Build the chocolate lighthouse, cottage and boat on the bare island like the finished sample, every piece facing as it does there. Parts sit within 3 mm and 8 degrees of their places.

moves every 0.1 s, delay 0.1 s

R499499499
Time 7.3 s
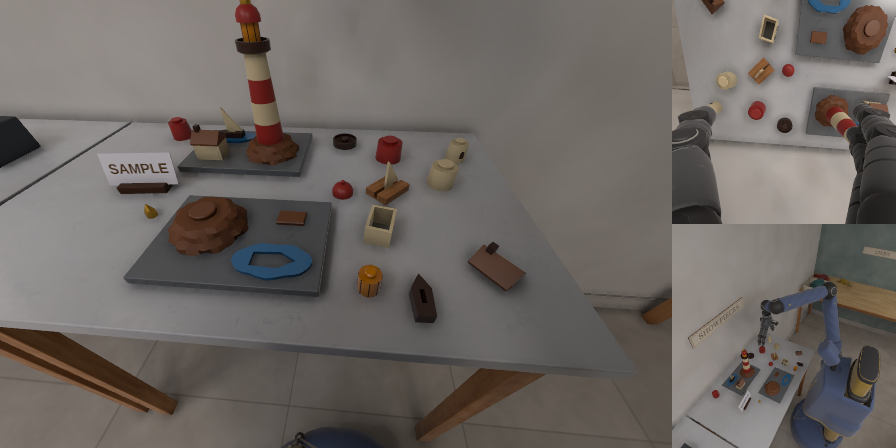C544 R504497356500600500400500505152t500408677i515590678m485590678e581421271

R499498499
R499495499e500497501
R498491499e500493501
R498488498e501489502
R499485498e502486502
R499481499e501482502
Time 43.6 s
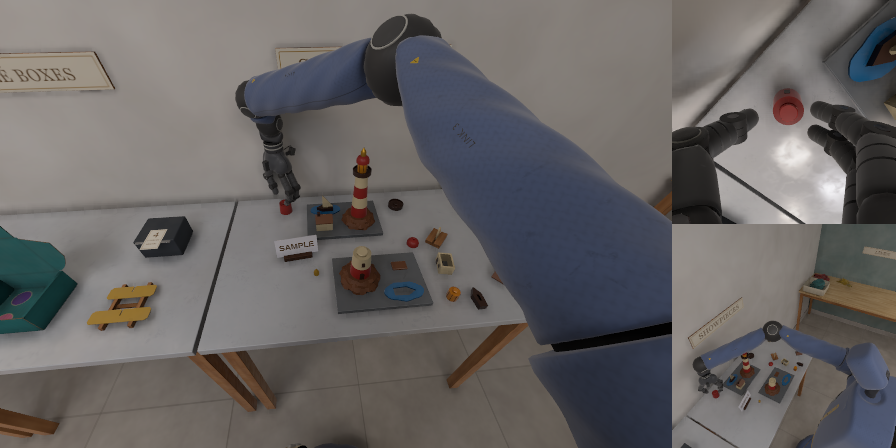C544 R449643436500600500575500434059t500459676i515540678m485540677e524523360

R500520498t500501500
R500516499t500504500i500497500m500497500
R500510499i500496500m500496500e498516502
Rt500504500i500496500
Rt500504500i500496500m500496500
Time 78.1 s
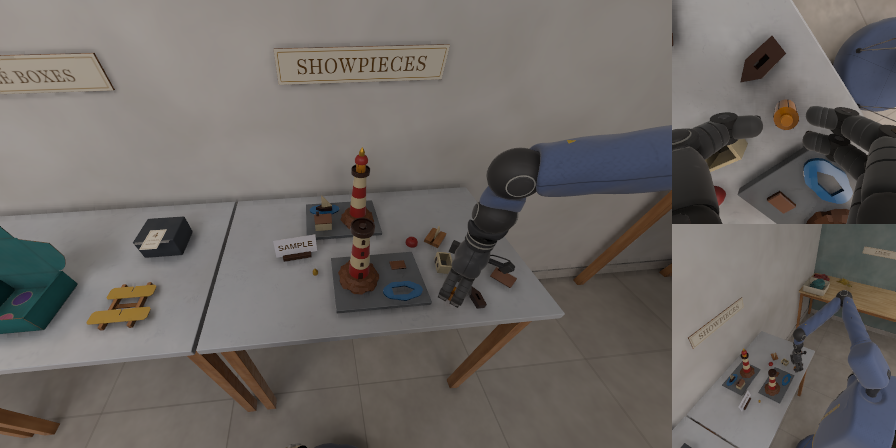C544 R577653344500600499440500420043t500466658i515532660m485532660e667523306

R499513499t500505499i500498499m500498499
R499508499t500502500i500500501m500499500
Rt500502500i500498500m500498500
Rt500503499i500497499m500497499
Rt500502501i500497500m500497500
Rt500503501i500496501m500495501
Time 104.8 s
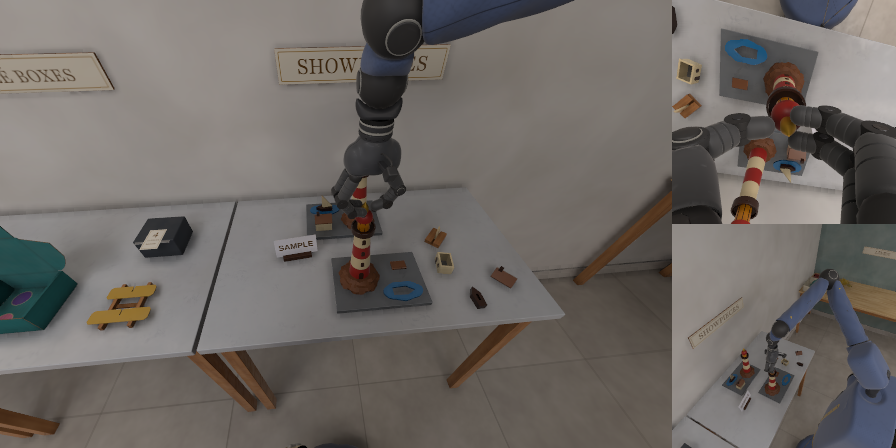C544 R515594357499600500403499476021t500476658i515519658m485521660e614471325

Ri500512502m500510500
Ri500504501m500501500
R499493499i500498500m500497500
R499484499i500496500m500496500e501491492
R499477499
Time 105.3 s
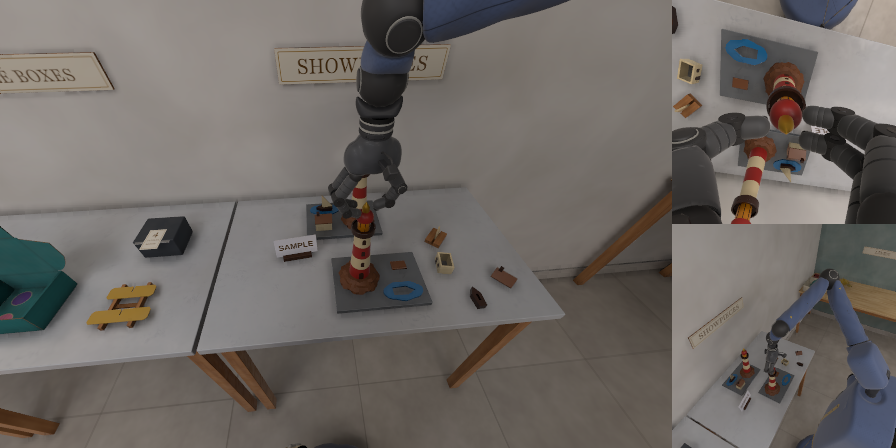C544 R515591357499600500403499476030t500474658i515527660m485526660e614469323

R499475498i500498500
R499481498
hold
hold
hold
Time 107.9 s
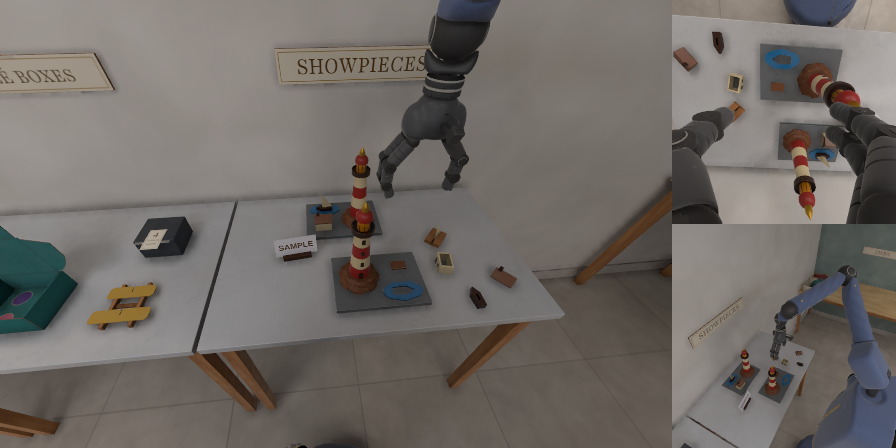C544 R545581362499600500400499492105t500432677i515558678m485560678e639471305

R537532506500505499500t500509500i500488500m500488500e526525496
R534535506501505499500t500509500i500488500m500488500e523526498
R531538505501505499500t500509500i500495500m500488500e521527499
R528539505500504499500t500509500i500495500m500495500e519527501
R526541505500504499500t500509500i500496500m500496500e518528503
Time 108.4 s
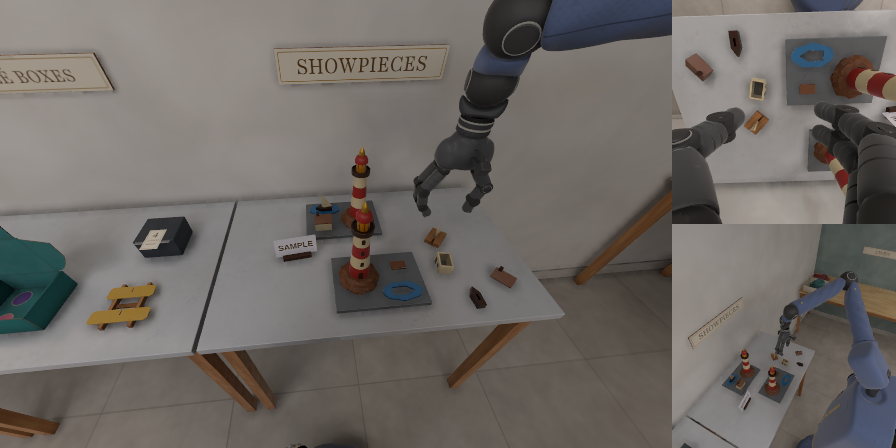C544 R563598365499600500400499501077t500444677i515544678m485544678e649482304

R524543505501504499500t500511500e516528504
R521545503501504499500t500501500m500497500e514528505
R518546503501504500500t500502499i500496499m500496499e512529506
R514546503501504500500i500499500m500499500e510529507
R511547501501503499500t500505499i500498499m500498499e507529510
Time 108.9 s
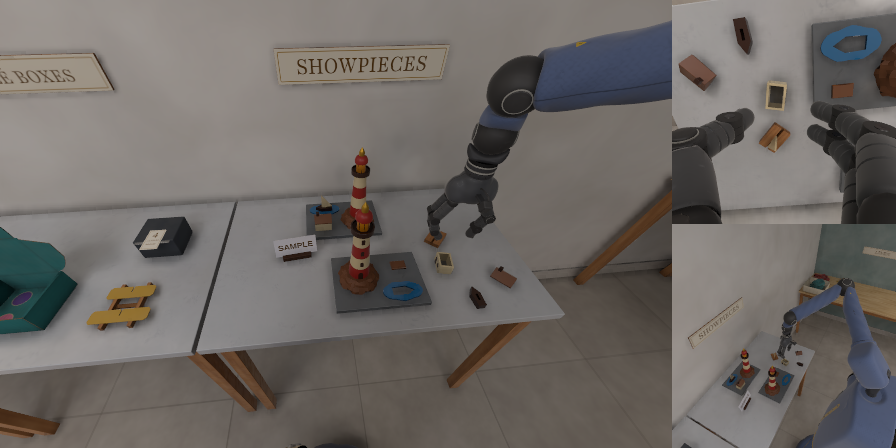C544 R577625369499600499400500509062t500454677i515539678m485538678e657499308

R506541500t500503500i500501500m500501500e506530510
R502533500501501500500i500499500m500499500e509534508
R501521499t500502500e508528504
R500508499i500501500m500501500e505516501
hold
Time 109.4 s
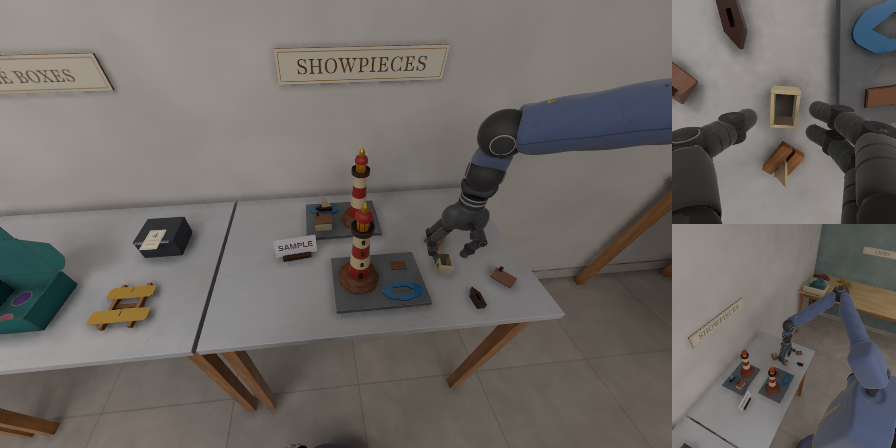C544 R580644369500600500401500512058t500458676i515538678m485538678e659512312

hold
hold
R499505500e504514501
R498511500e506525503
R499516500500501500500e504523504
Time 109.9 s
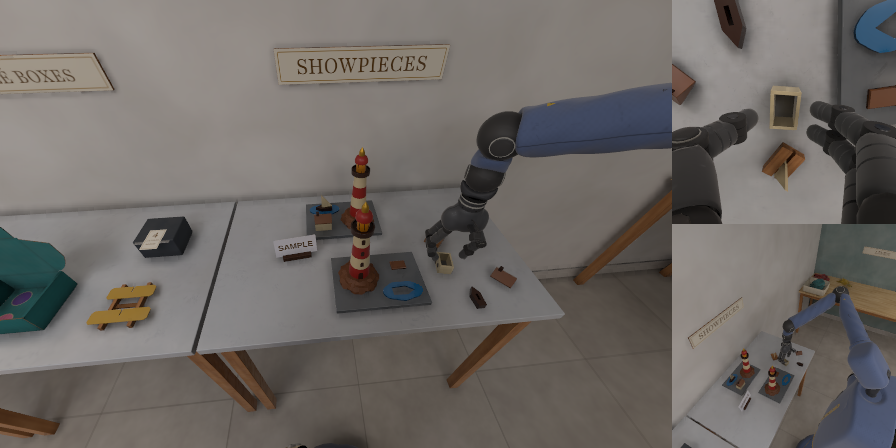C544 R580645369500600500401500512058t500458676i515539678m485539678e661517313

R499516499t500504500i500497500m500497500
R498512499t500502500i500499500m500499500
R499508499t500505500i500496500m500496500
R499504499t500504500i500496500m500495500
Rt500504500i500496500
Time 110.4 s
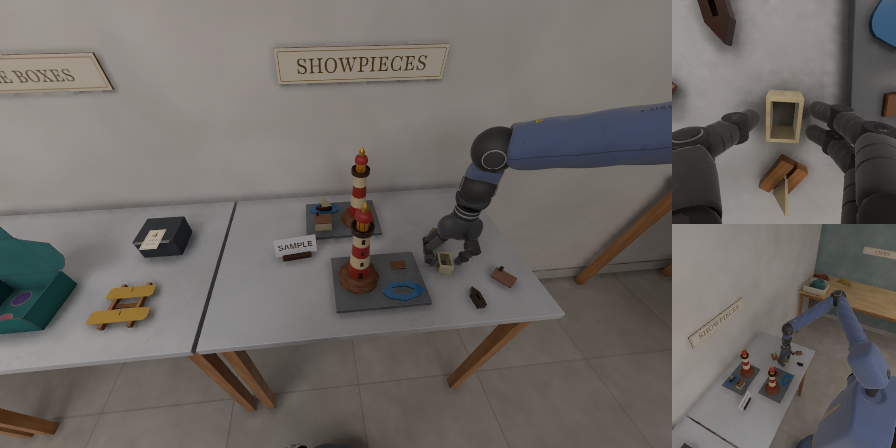C544 R579653369500600500401500512052t500462676i515537678m485537678e661521314

Rt500504500i500496500m500495500
Rt500504500i500496500m500496500
Rt500504500i500496500m500496500
Rt500504500i500496500m500496500
Rt500504500i500496500m500496500
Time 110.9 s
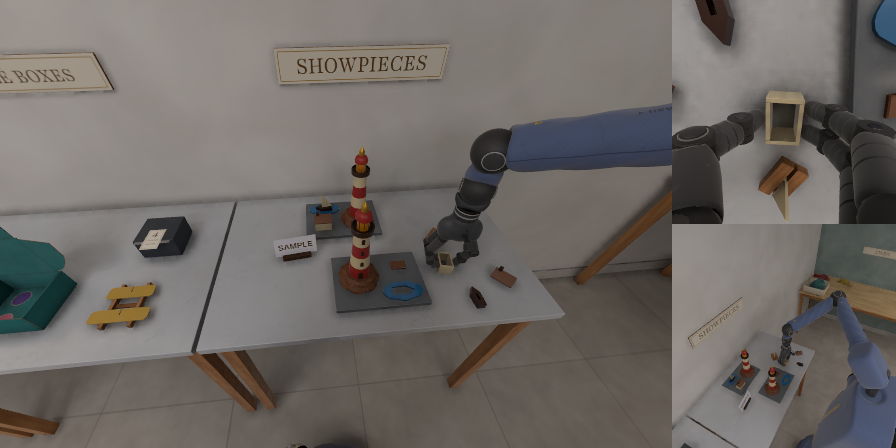C544 R579653369500600500401500512039t500468676i515531678m485530678e661521314

Rt500499500i500496500m500501500
Rt500501500i500500501m500499500
Rt500504499i500498499m500497499
Rt500508498i500497499m500494499
R499497499t500508498i500495499
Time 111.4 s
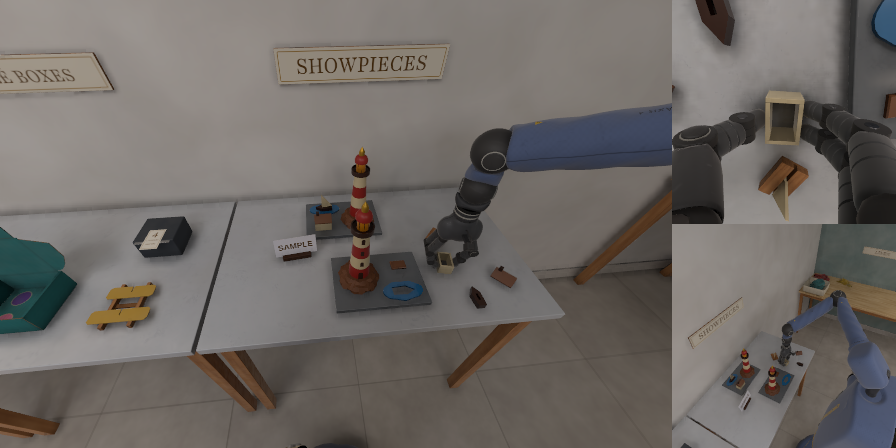C544 R579653369500600500401500512036t500470676i515529678m485529678e661521314

R497490499500497500500t500508498i500495499m500494499
R494482499500494500500i500494498
R489482499500486500500m500493498
R485486498500478500500e490490507
R480489498500473499500e487488511
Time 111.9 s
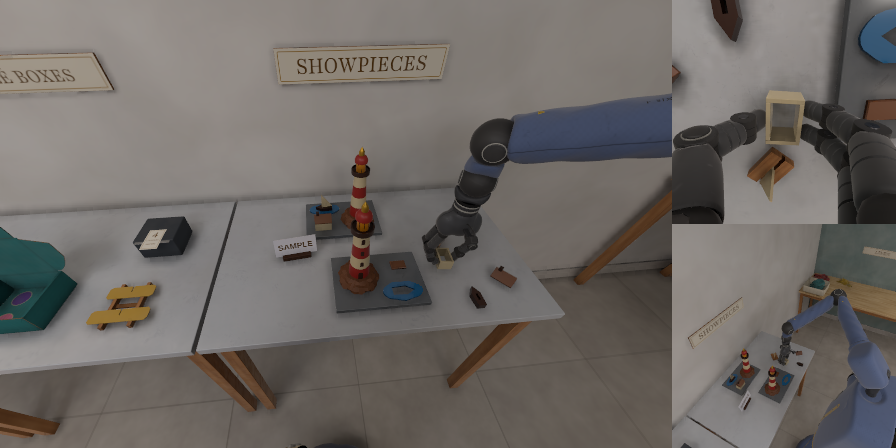C544 R575646369500600500400500492035t500470676i515528678m485528678e658517315

R476490498500470500500e484489513
R472491498500469500500
R470491498500469500500
R467492497500469500500
R467493497500469500500e478491517
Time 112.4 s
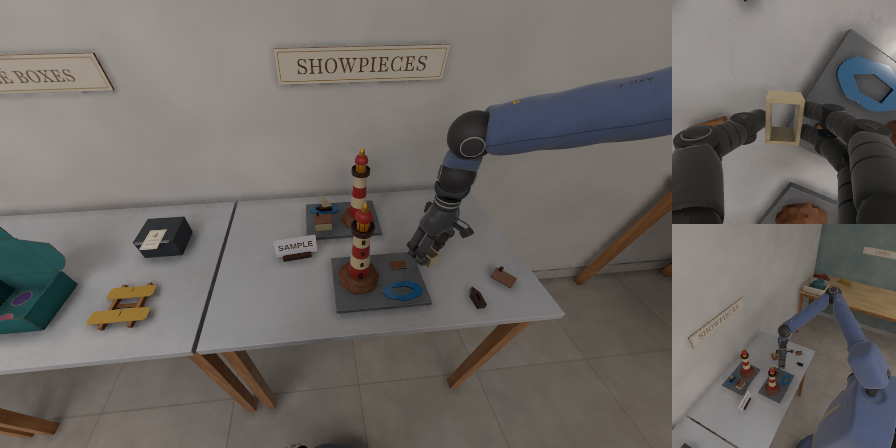C544 R563643369500600500418500443035t500470676i515528677m485528678e650512322

R467494497500469500500e477491517
R468495497500469501500e477493516
R469497497500469501500e478494515
R471498498500469500500
R476500498500470500500
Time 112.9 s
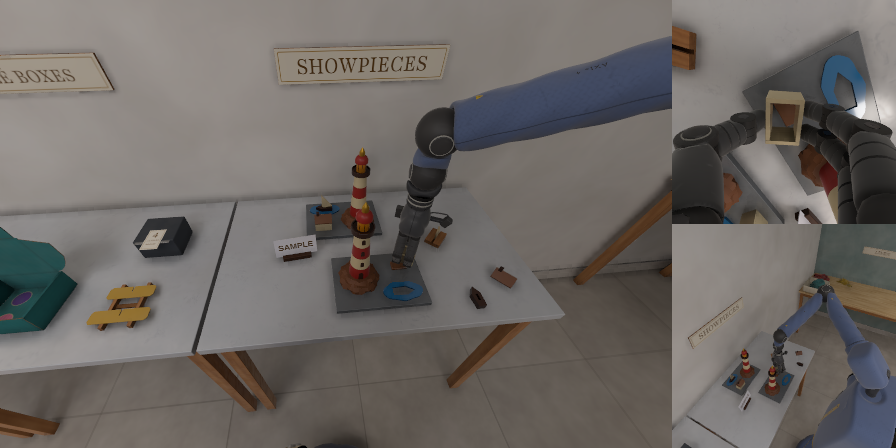C544 R544641367500600500469500405035t500470676i515528677m485528678e634506333

R480501498500471501500
R485503498500475501500
R490504498500481500500e491499506
R494502498500489500500
R497499499
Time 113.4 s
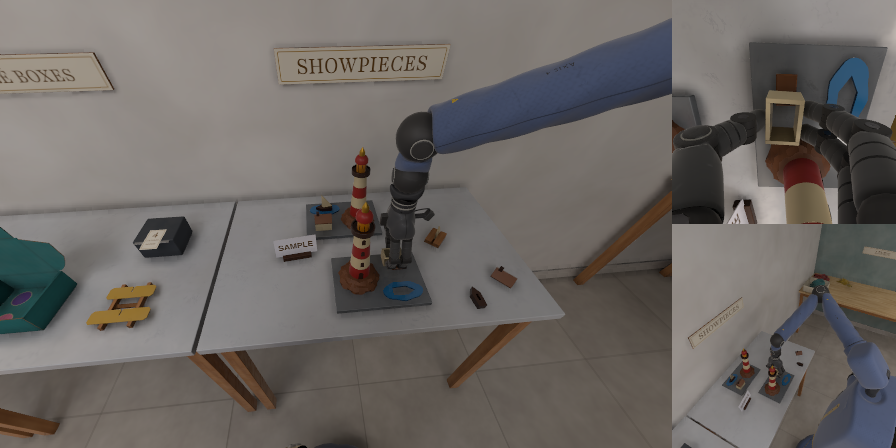C544 R537643367500600500510500400035t500470676i515528677m485528678e628505337

hold
hold
R505501499
R510503499500500500500
R512503499
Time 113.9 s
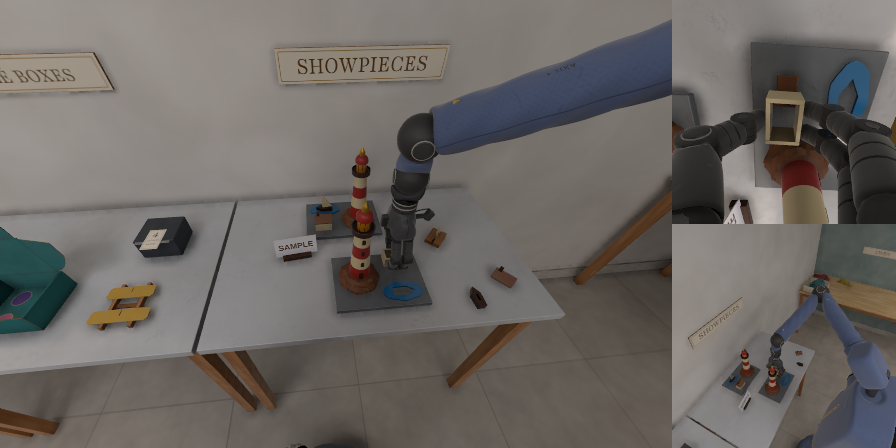C544 R539644367500600500510500400035t500470676i515528677m485528678e629505337

R512503499
R509503499500500500500
R504503499
R501503499
R499503499
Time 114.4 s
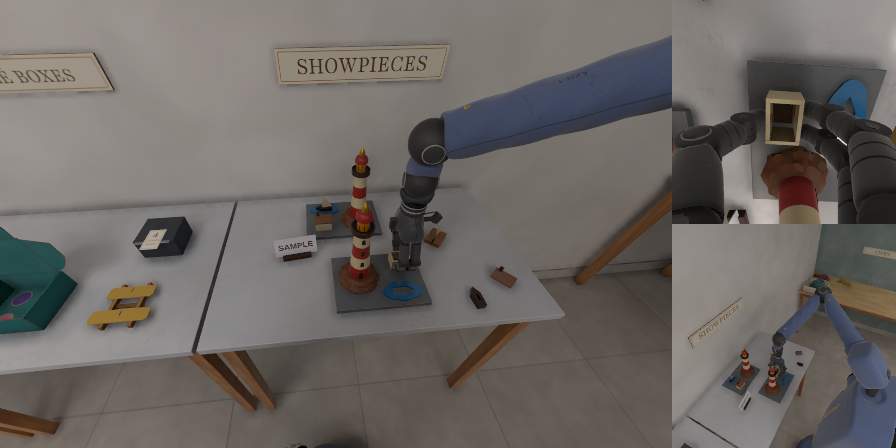C544 R544646367499600500510500400035t500470676i515528677m485528678e634508335

R499504499
R499505499
R499504499
R499503499
hold
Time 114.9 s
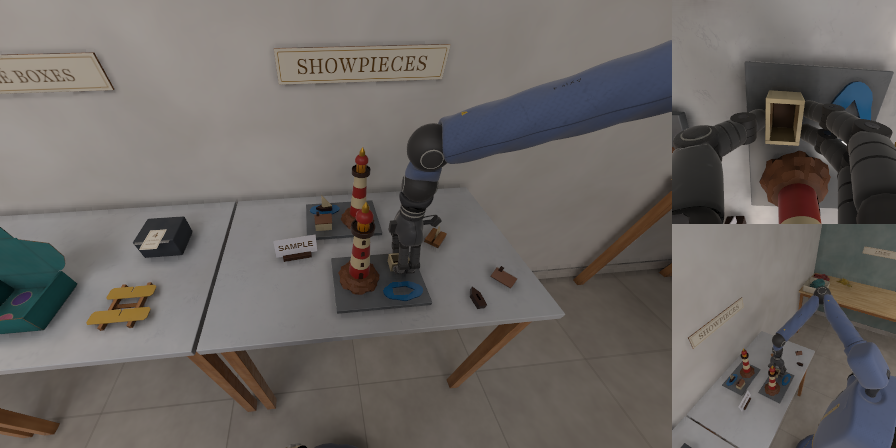C544 R544649367499600500510500400035t500470676i515528677m485528678e633510336

hold
Rt500506498i500496499m500496499
Rt500502500i500499500m500498500
Rt500499500i500501500m500501500
Rt500498500i500502500m500502500
Rt500497500i500503500m500503500
Rt500496500i500504500m500504500
Rm500504500
Rt500497500i500503500m500503500
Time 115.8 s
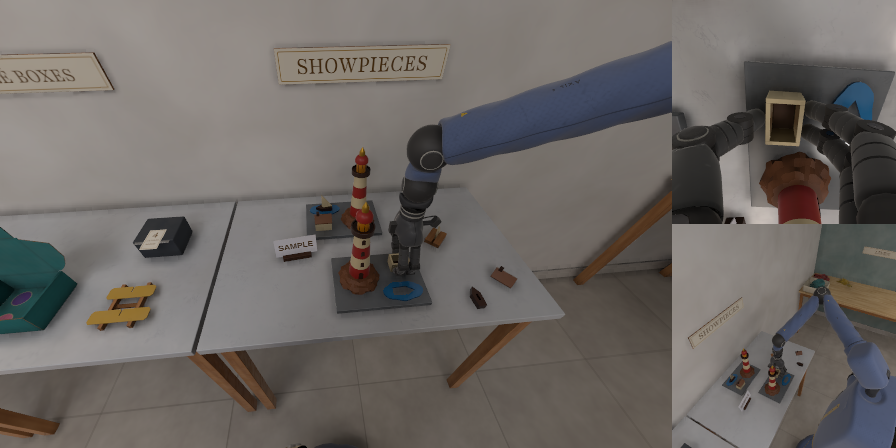C544 R544649367499600500510500400045t500465677i515533678m485533678e633510336

Rm500502500
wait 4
R499498499
R499496499t500496500i500505500m500505500
R499485499t500487500i500513500m500513500e502491495
R502475499500498500500t500487500i500513500m500513500e507485489
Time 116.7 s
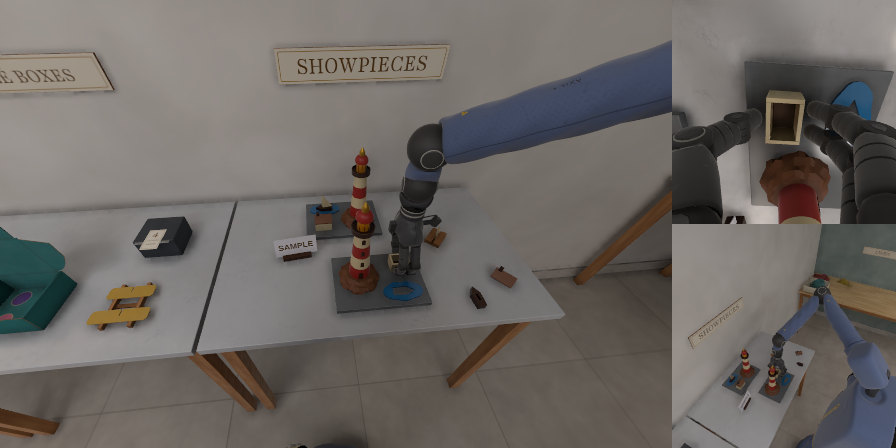C544 R544648366499600500510500400053t500461677i515537678m485537678e633510335

R519476497500493500500e520487479
R538484495500488500500e534494470
R551491494500487500500e541499464
R555497493500487500500e541504463
R554499493500487499500e539506463
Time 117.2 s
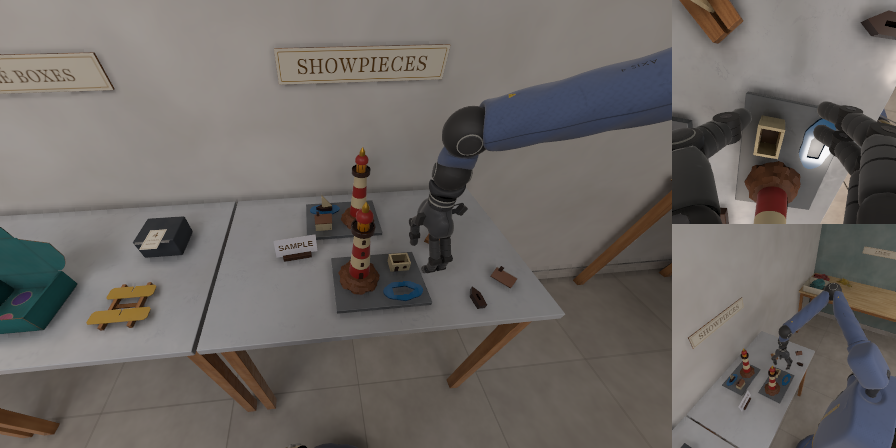C544 R564640365499600500529500404075t500450677i515548678m485548678e650504318

R553500493500488499500e537508462
R554500493500489499500e534508461
R554499492500490499500
R555499492500489499500
R554500492500488499500e532522459
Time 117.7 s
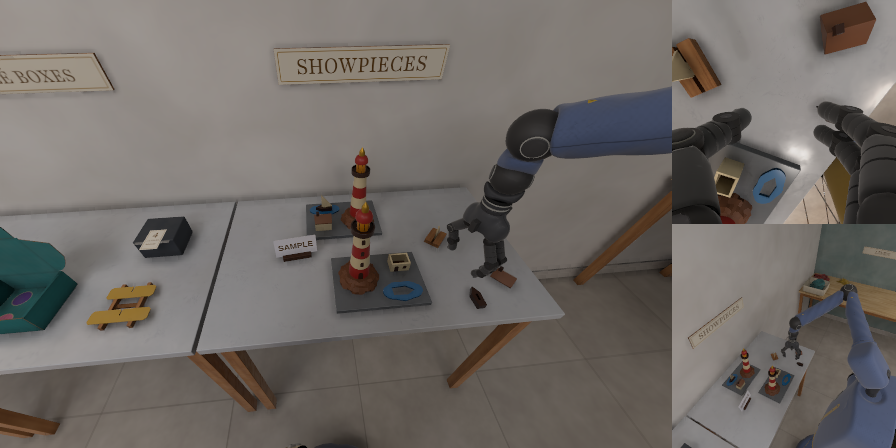C544 R591640361499600500547500412075t500450677i515548678m485548678e666508301

R553500493500487499500e531527459
R551501493500487499500
R542503493500487498500
R530504495500489498500e515523479
R515502498500493499500e510520488
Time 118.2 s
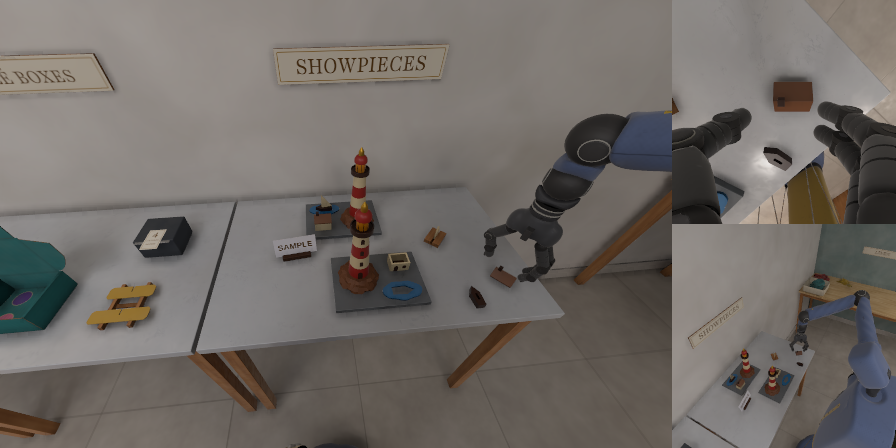C544 R619642358499600500569500427075t500450677i515548678m485548678e682522277

hold
R499498500
hold
R498500499
R498507499
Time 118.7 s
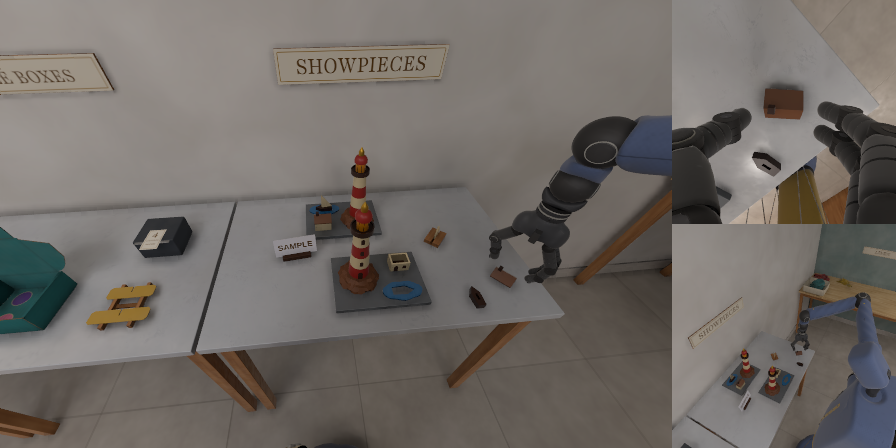C544 R620642358500600500570500429075t500450677i515548678m485548678e683524276

R497514500500499499500
R497519500
R498521499
R499519498e503515501
R499514499t500504500i500496500m500496500
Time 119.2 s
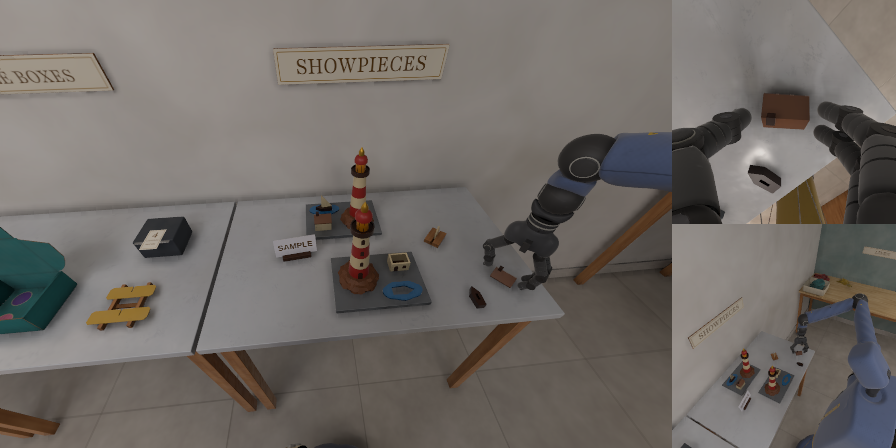C544 R620653358500600499571499429075t500450677i515548678m485548678e682528280

R500507499t500505500i500495500m500495500
Rt500505500m500495500
Rt500505500i500495500m500495500
Rt500505500i500495500m500495500
Rt500505500i500495500m500495500
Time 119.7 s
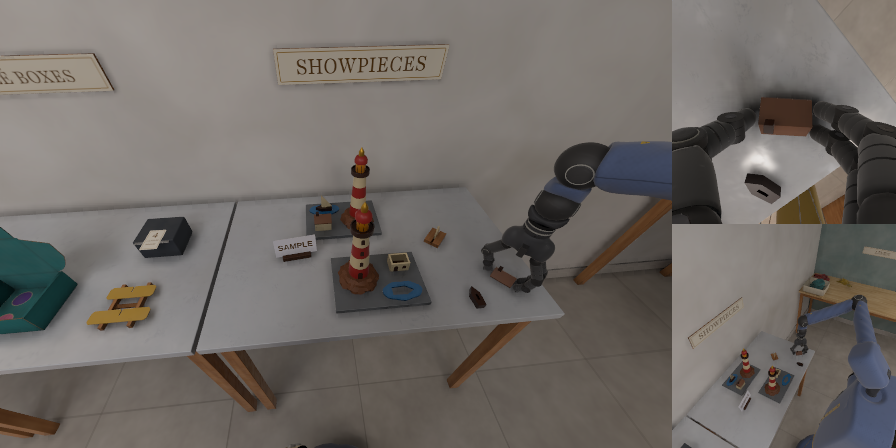C544 R620655358500600500571500429062t500457677i515541678m485541678e683529280

Rt500505500i500495500m500495500
Rt500505500i500495500m500495500
Rt500501500i500500501m500499500
Rt500503500i500499500m500498500
Rt500506499i500496499m500496499
hold
R498497499t500507499i500494499m500494499
R495489500500502500500i500495499
R491482501500506500500
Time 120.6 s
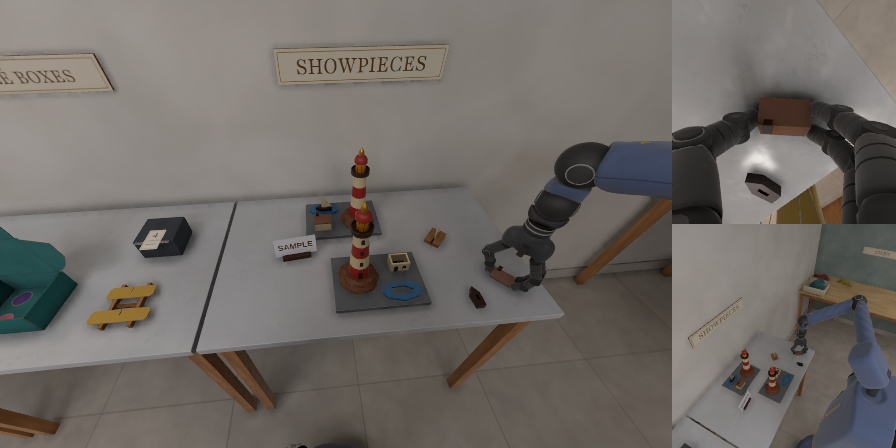C544 R619654358500600500570500428054t500462677i515538678m485538678e682529280

R485482502500514500500
R480486503500522500500
R475488505500527500500e491491516
R469488506500530500500
R464487507500531500500
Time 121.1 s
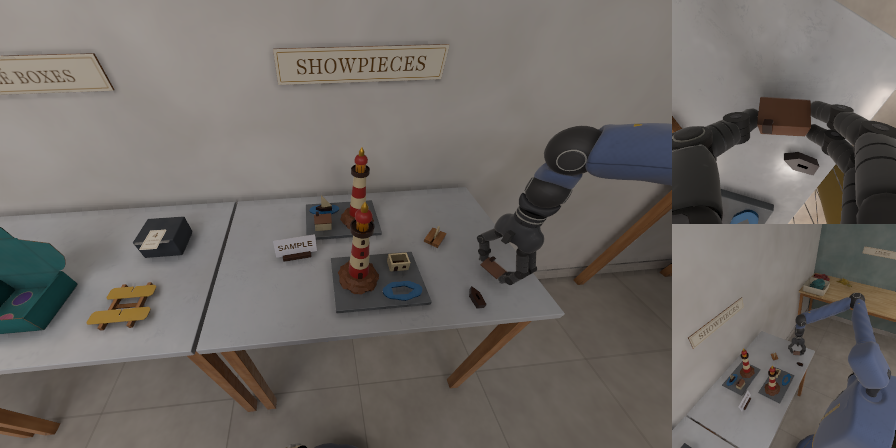C544 R608646361500600500535500406054t500462677i515538678m485538678e678524288

R460487508500531500500
R457487508500531500500e480491531
R454488509500532500500e477489533
R453489509501531500500e476492533
R453490509500531500500e475494533
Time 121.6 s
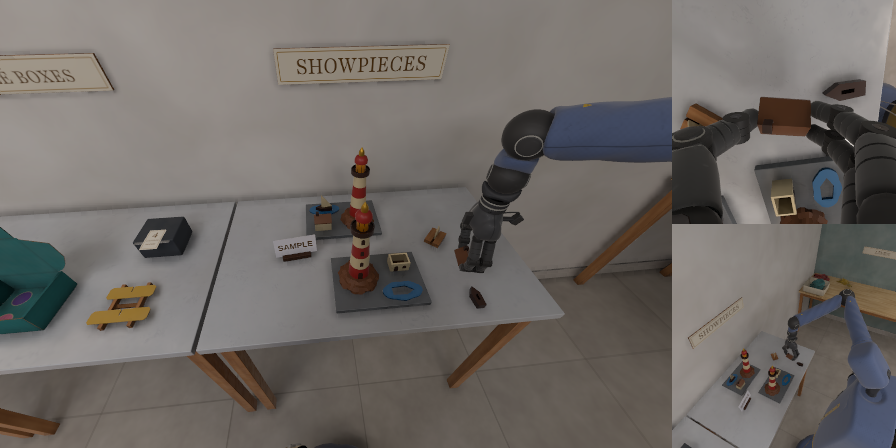C544 R585641365501600500476500403054t500462677i515538678m485538678e666518306

R453490509500531501500e473494532
R453491509500532501500
R455492508500532500500
R457494508500532500500
R460495508501531500500e475500525
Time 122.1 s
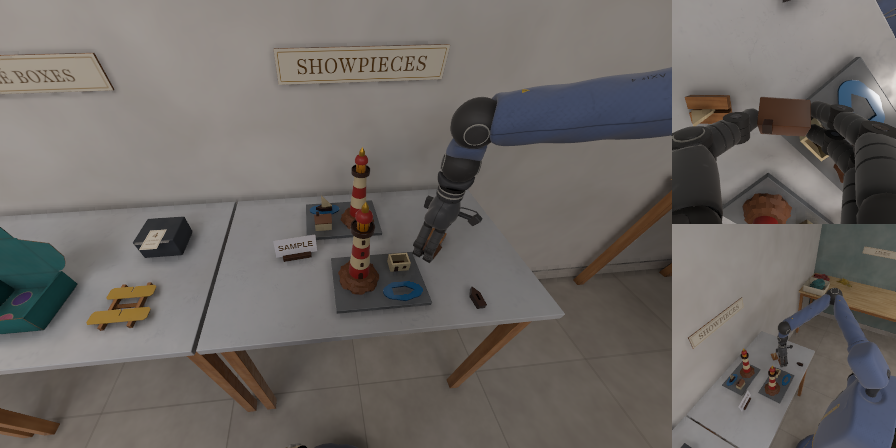C544 R563637370501600499430500428054t500462677i515538678m485538678e653516320

R464496507501531500500e477501522
R469498505501531501500e480504518
R474500504500530501500e482497514
R481502503500525500500e482490511
R486503502500519500500e487493508
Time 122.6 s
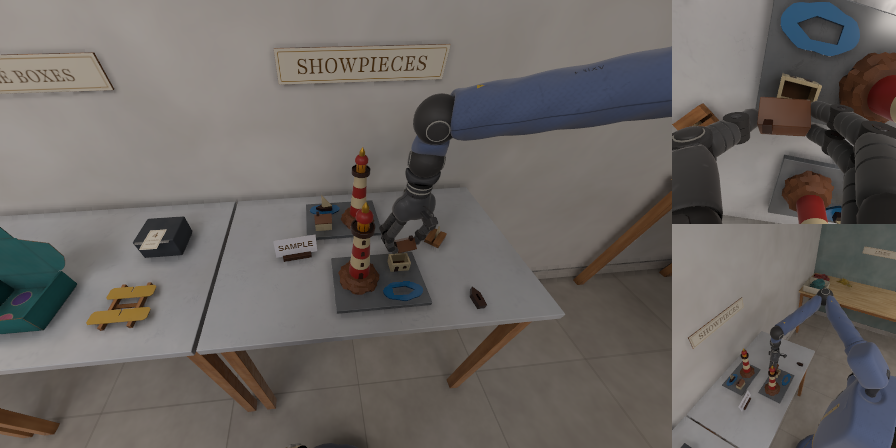C544 R545637374500600500402500482053t500462677i515538678m485538678e637513334

R492502500500510500500
hold
hold
hold
R500500493
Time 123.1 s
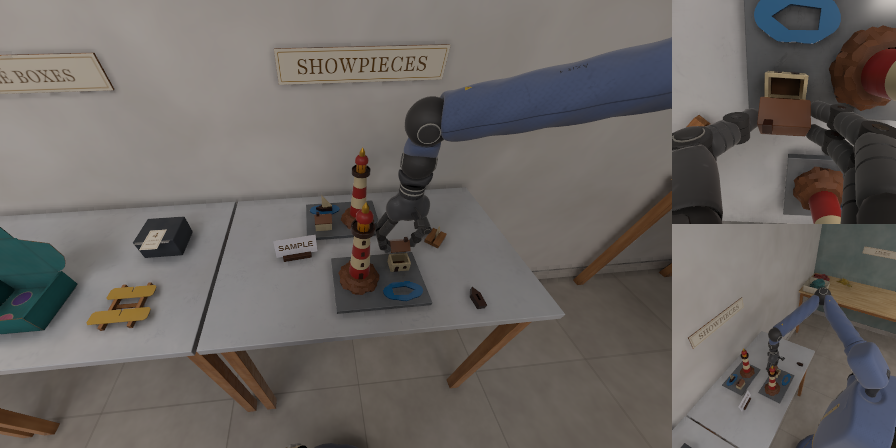C544 R544638374500600500400500491053t500462677i515538678m485538678e635512335

R500502487
R500503485499500501500
R500503486
R501503489
R500503494
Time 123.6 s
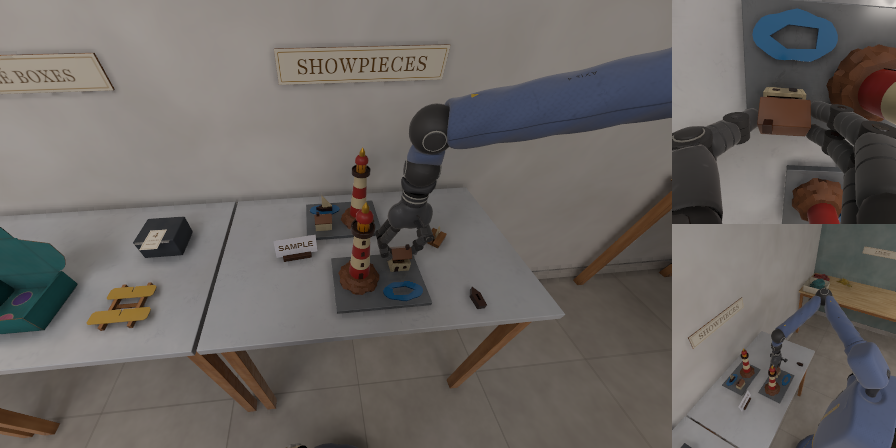C544 R544641367499600499400499491053t500462677i515538678m485538678e638515333

R499503497
R499503498
R499504499
R499505499
R499504499
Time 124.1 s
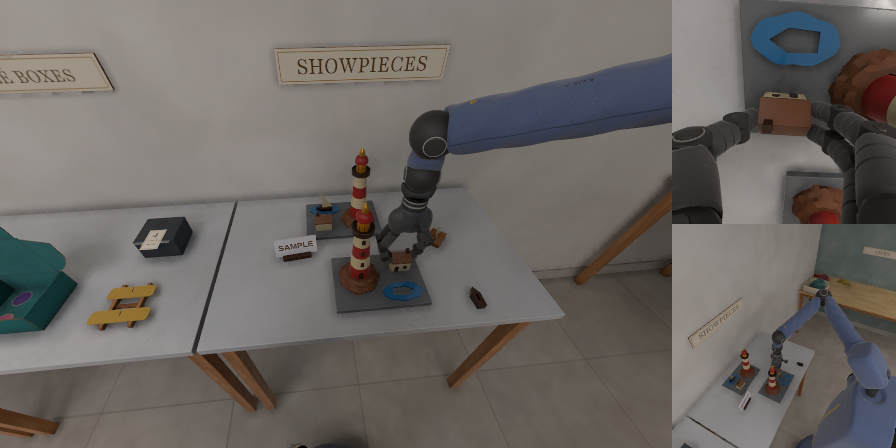C544 R544643367499600498400499490053t500462677i515538678m485538678e638517334

R499503499
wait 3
Rt500505499i500496500m500496500
Rt500502500i500499500m500499500
Rt500499500i500501500m500501500
Rt500498500i500502500m500502500
Rt500497500i500503500m500503500
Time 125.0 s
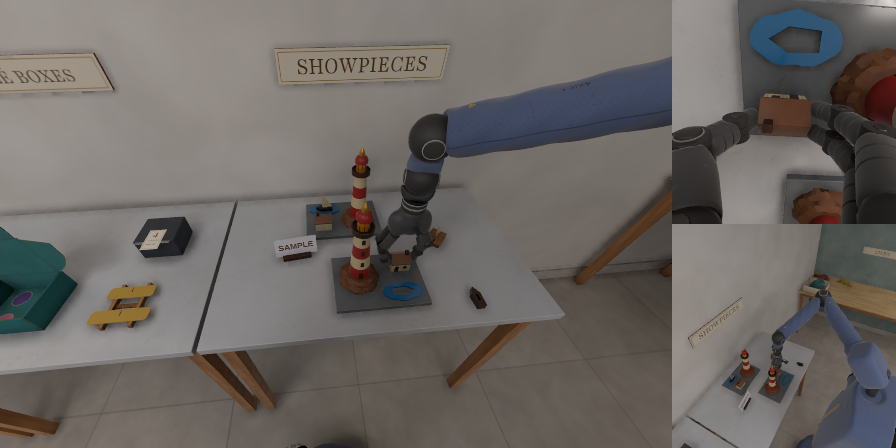C544 R544644367499600499400499490057t500460677i515540678m485539678e638517334

Rt500496500i500504500m500504500
Rt500495500i500504500m500504500
hold
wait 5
R499498499
R499496499
